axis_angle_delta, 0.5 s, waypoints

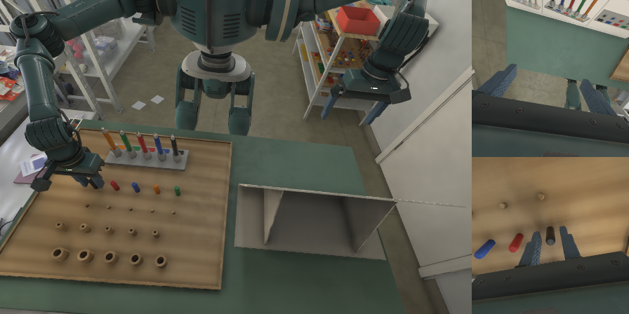R 553 -282 835, 0 -1 -100, 2 -100 1, 32. L 393 396 1043, 0 0 -100, 0 -100 0, 110. Base. Camera 842 98 1420, -60 3 -80, -7 99 9

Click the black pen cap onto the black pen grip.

right position: 0.0 0.0 0.0; gripper: 0.0
base: 0.0 0.0 0.0
